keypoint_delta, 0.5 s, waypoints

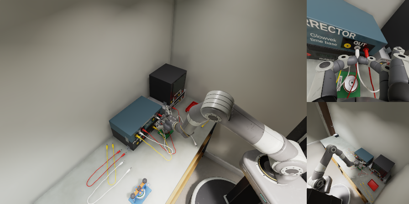R 48 883 790, -54 44 72, 64 -35 69, 0, tips 0 -13 159, 30 107 171, 0 9 161, -30 108 171. Base. Camera 1017, 0 67 75, 100 1 0

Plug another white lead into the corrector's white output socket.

R485499508500500500500500500t500523483i500502498m500465471r500501499 B500500500
